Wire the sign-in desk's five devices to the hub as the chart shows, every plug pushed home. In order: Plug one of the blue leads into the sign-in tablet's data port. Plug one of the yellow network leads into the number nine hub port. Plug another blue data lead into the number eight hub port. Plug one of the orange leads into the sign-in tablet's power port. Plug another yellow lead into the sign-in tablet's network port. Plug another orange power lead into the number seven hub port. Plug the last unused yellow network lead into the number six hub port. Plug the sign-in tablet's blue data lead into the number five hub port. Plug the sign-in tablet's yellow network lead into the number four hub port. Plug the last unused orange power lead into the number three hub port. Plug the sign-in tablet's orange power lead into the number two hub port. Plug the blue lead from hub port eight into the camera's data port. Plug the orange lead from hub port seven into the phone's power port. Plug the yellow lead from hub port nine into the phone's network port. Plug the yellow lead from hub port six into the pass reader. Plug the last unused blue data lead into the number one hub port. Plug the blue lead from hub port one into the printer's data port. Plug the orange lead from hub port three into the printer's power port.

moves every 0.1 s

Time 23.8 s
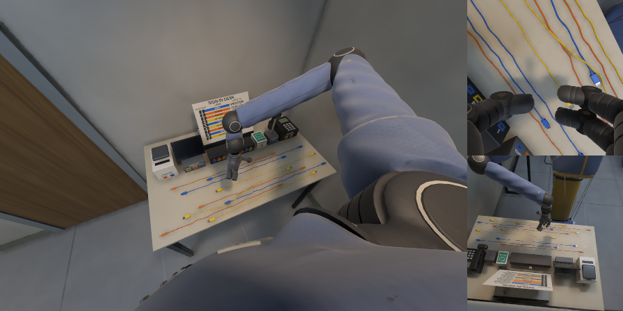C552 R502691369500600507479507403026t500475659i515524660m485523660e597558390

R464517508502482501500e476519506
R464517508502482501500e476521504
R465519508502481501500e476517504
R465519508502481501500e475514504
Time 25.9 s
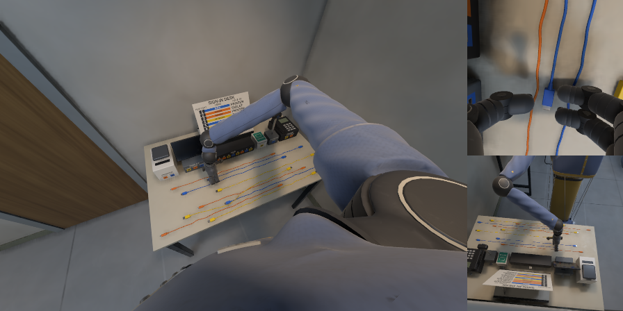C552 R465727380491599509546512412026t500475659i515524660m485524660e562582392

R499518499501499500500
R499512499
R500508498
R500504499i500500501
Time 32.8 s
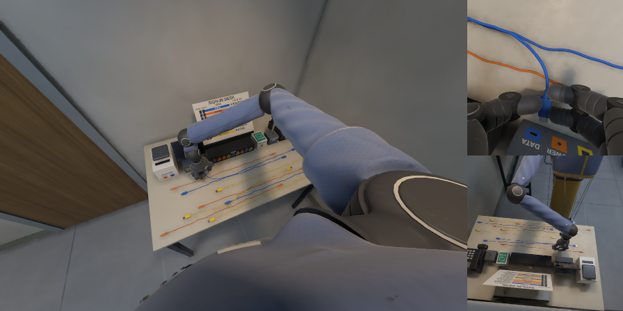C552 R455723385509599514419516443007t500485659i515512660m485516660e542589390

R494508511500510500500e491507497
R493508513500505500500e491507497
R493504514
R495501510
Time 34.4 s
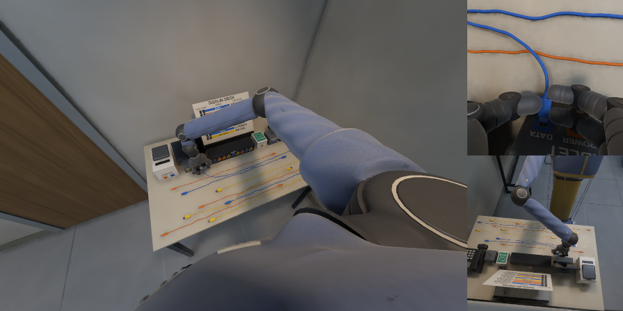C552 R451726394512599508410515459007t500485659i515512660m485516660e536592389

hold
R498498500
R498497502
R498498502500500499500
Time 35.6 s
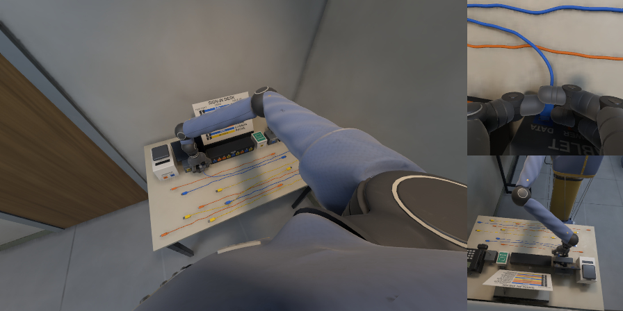C552 R450726396513599508410515459000t500488658i515501654m485518662e535591389

R498499502
R497499504
R497499506
R496498507
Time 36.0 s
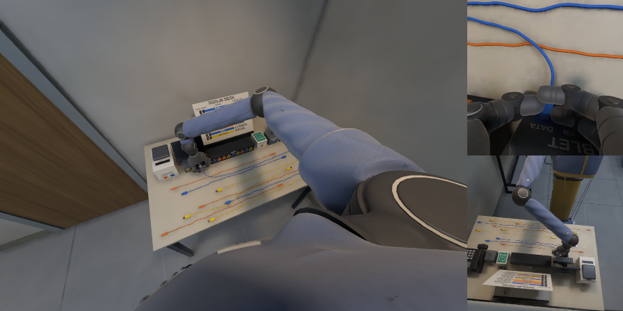C552 R450726397513599508410515458000t500488658i515500655m485518662e534591389

R496498508
R496499508
hold
Rt500517489i500496498m500478489
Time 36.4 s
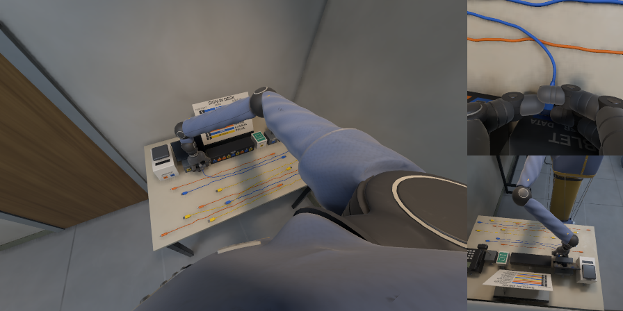C552 R449726398513599508411515458000t500488658i515500655m485518662e533591389

R499499501
R500499498
R500499498
R500499498t500517489i500495497m500476486
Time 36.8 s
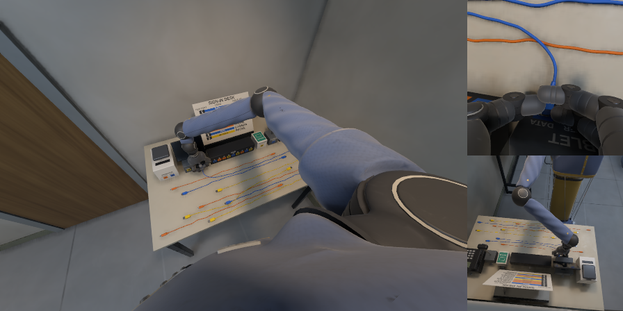C552 R450726397512599509410515458000t500489658i515500655m485518664e534591389

hold
hold
Rt500514491m500474484
Rt500507496i500497499m500485492
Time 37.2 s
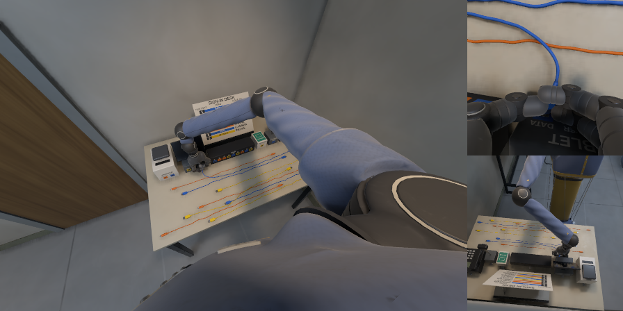C552 R450726397513599509410515458000t500492656i515501655m485519666e534591389

R500498498t500500501i500499501m500499499
R501494496t500498501i500501500m500502499
R502489493t500497500i500502500m500503499e502490503
R504484489t500496500i500504500m500505500e500480506
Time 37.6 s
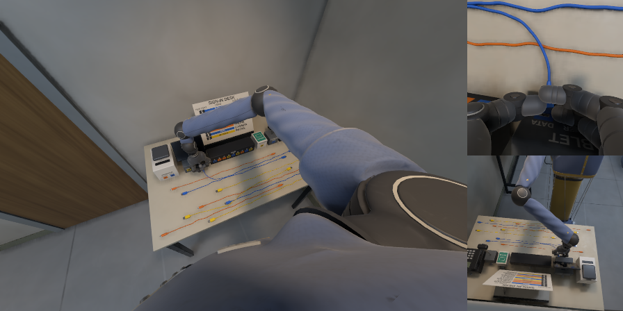C552 R450724396513599509410515459000t500490657i515502655m485520665e535589389

R505481487t500490501i500515503m500507498e499478506
R504479486t500487502i500517503m500505496e503477506
R504479486t500490501i500516503m500501496e501474506
R504483488e497479504
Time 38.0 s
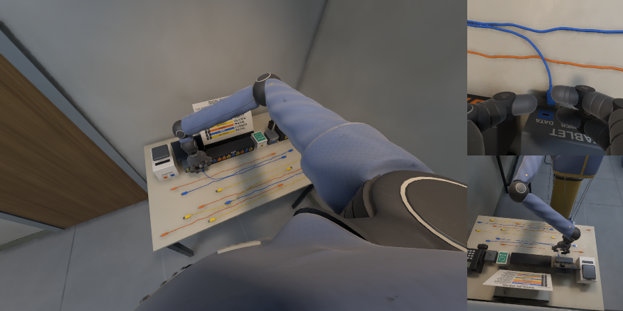C552 R452715390512599509410515459022t500477659i515518658m485525662e535578392

R502490494t500498500m500498499e498489502
Ri500502501e499499500
Rm500499499
hold
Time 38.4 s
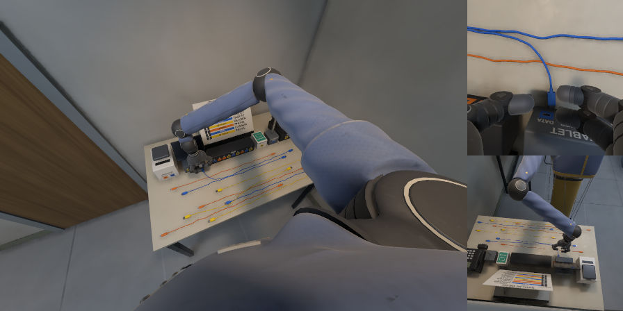C552 R453713389513599509410515459026t500475659i515523660m485524661e535575393

hold
R497503502500497501500i500501500
R495507505500493503500
R496509506499490504500
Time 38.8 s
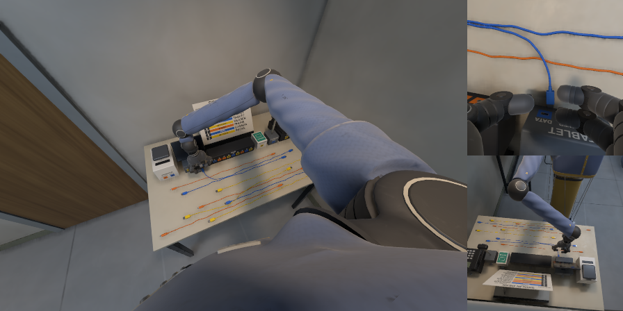C552 R452715391511599509412513454026t500475659i515523660m485524660e536576393

R497507506499488505500
R497507506499488505500
R497506505499488505500e510500501
R497503502499492503500
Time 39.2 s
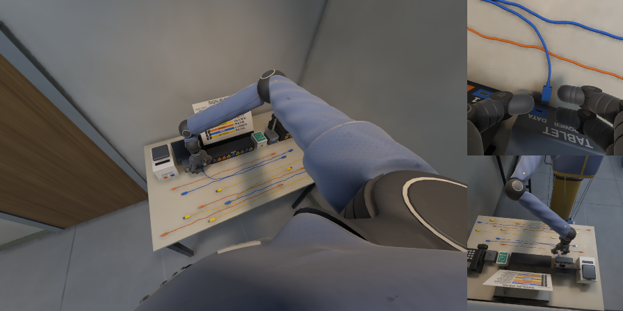C552 R451719393503600508421507439026t500475659i515524660m485524660e540577393

hold
hold
hold
hold
hold
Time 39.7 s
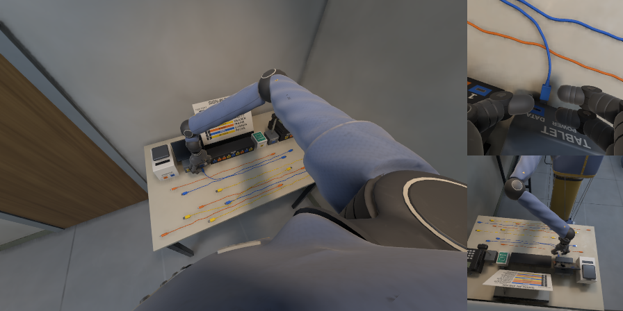C552 R450719394501600507423506437026t500475659i515524660m485524660e541577393

R500499499
hold
R500499499
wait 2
R500509500500501500500
R500519502500502500500
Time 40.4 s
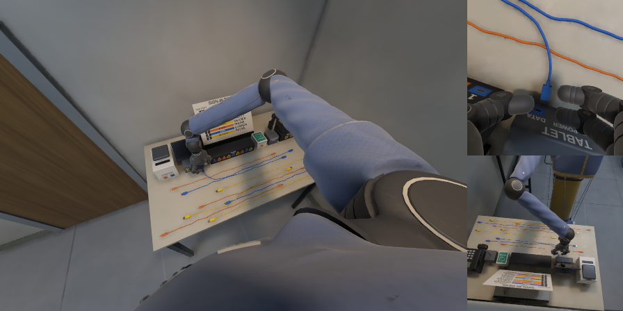C552 R450721394501600507422506437026t500475659i515524660m485524660e541578393

R500523502500502500500
R499520501
R500517500500501500500
R500514498
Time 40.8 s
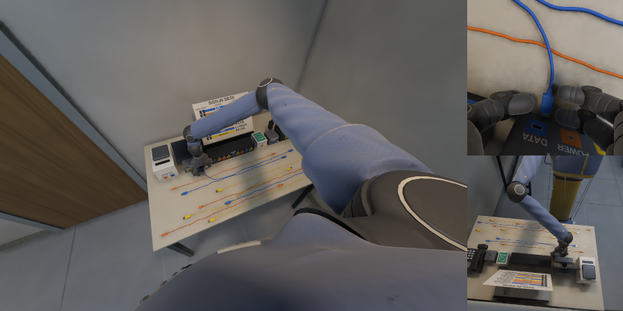C552 R451731395502600507421506439026t500475659i515524660m485524660e539584391

R500509498
R499505499
R500503500
Ri500501502
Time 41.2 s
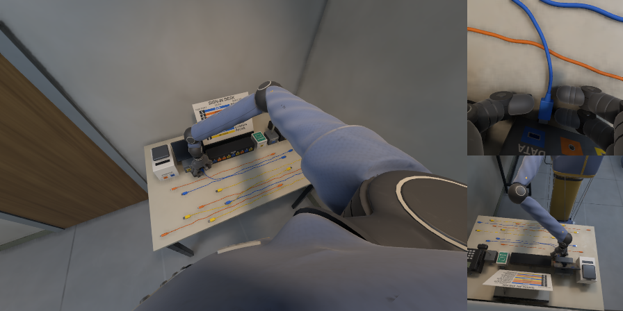C552 R450733395502600507421505439025t500475659i515523658m485523659e539587391

hold
Ri500501503m500501501
Rt500504500i500498503m500497501
Rt500505500i500497502m500496501
Ri500497502m500496501
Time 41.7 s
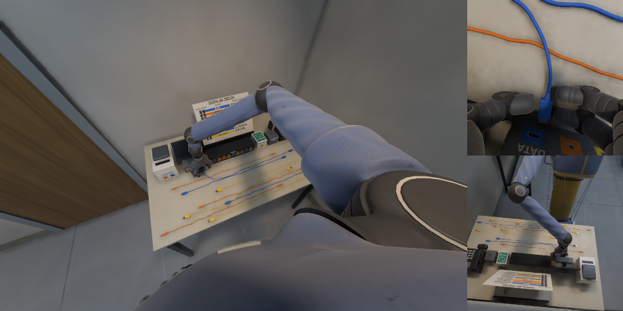C552 R450733395501600506421505439020t500478659i515521659m485521660e539586391

Rt500503500i500497501m500495500
Rt500503500i500497501m500495500
Rt500503500i500497501m500495500
Rt500503500i500497502m500499501
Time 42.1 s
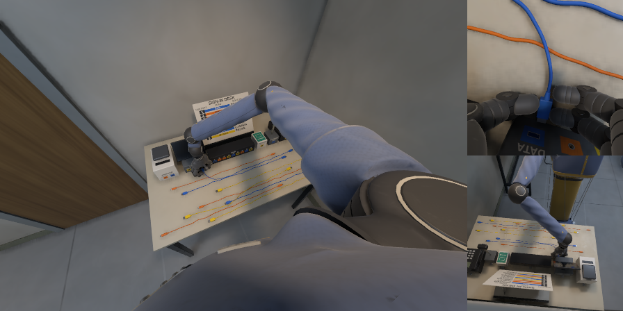C552 R450733395501600506421505439013t500482659i515517658m485516660e539587391

R502502499t500498500i500497502m500501500
Ri500497502
Ri500497501
Ri500497502
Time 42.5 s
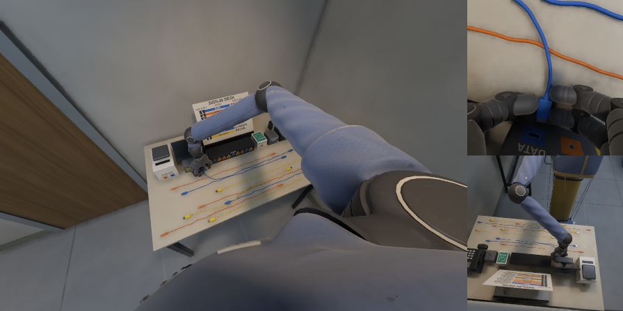C552 R450733395501600506421505439012t500480659i515514658m485516660e539587391

Ri500497502
Ri500497502
Rt500504498i500500501m500498499
Rt500511495i500495498m500493497
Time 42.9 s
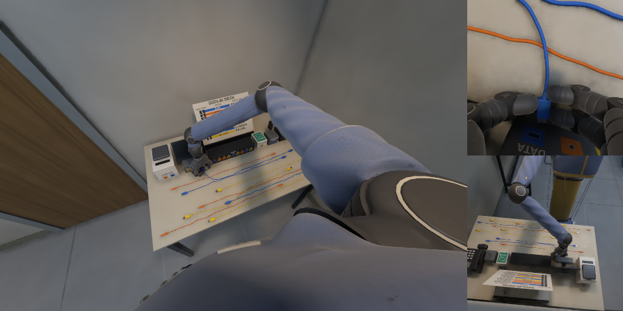C552 R450733395501600506421505439011t500480658i515511659m485516659e539587391

Rt500517491i500490495m500487494
Rt500517490i500489494m500486493
Ri500488494
Rt500516491
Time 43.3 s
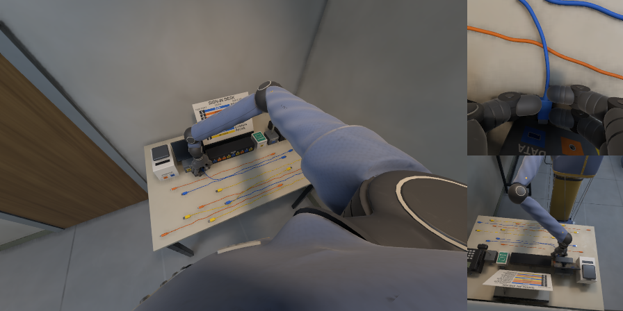C552 R450734395501600507421505439006t500484657i515511658m485515659e539587391

hold
hold
hold
R501502499
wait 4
R501498499
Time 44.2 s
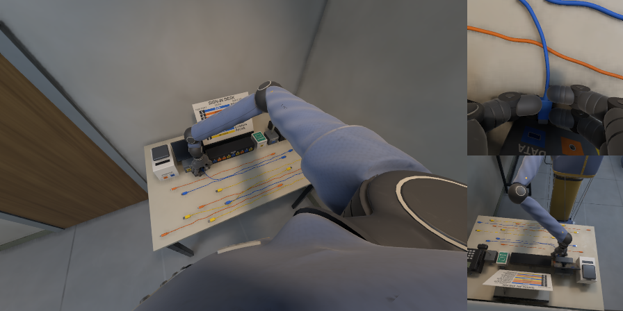C552 R450734395501600507421505439006t500485657i515511658m485515659e538587391

R501493499
R501486499e501490503
R501480498t500515491i500487493m500485493
R499474498
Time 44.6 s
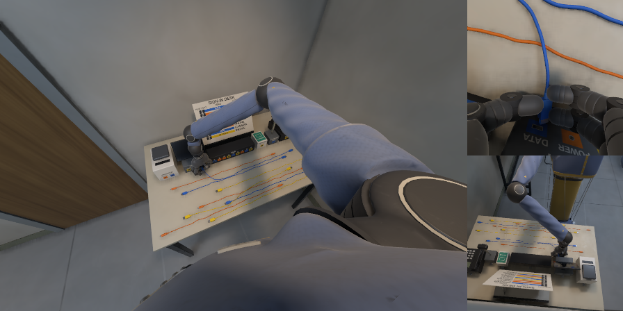C553 R451728395502600507421505439004t500486657i515511659m485515660e540582392

R499474498
R499483498
hold
R500499499
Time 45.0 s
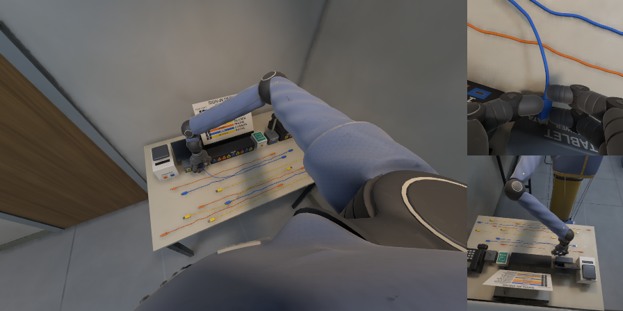C552 R450721395502600507421505439004t500486657i515511660m485515660e541578393

hold
R500500499
R499507498
R499514498
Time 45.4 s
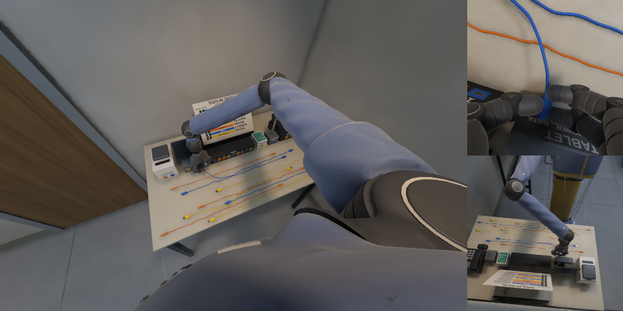C552 R450723395502600507421505439004t500486657i515511660m485515660e541579393

R500519499
R500519500e495513496
R500514499e496509497
R499507499e498506498
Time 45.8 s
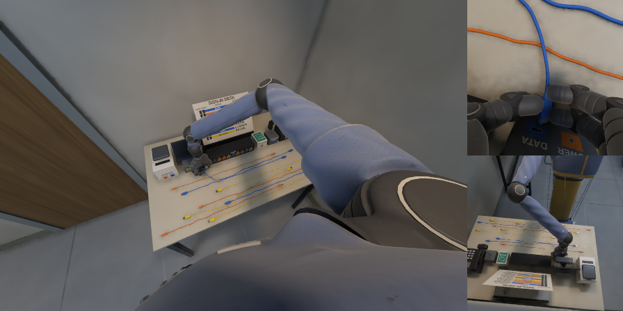C552 R451731395502600507421506439004t500486657i515511660m485515660e539585391

R499502498e499504499
Re500501500
R500499499
hold
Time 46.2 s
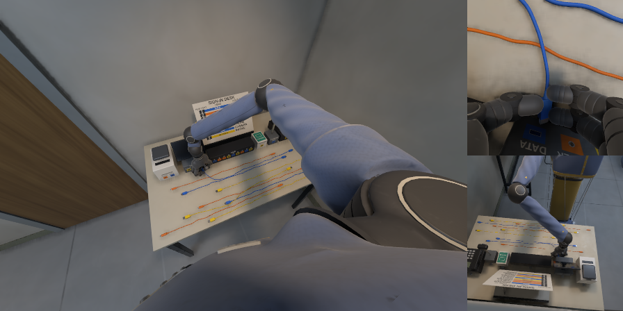C552 R450732395502600507421505439004t500486657i515511660m485515660e539585391

Rt500515491i500486492m500484492
Rt500509494i500492495m500490494
Rt500498500i500504499m500500498
Rt500489503i500512500m500508500
Rt500488503i500513501m500509500
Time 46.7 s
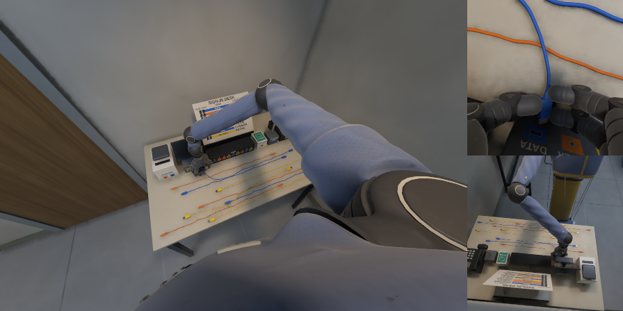C552 R451732395502600507421505439006t500485657i515512659m485516659e539585391

Rt500490501m500508501
Rt500497499i500504500m500503500
Ri500501500
R500498499
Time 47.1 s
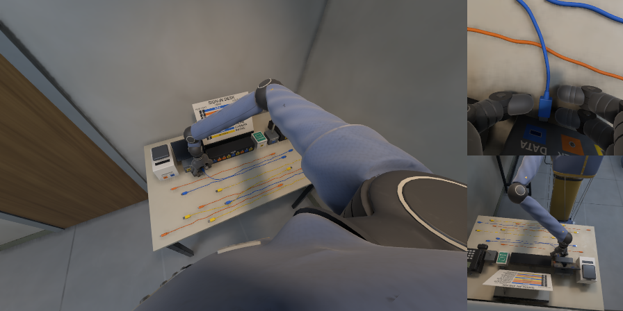C552 R451732395502600507421506439027t500475658i515524660m485524660e539585391

R500493499
R499486499
R499479499
R500475498
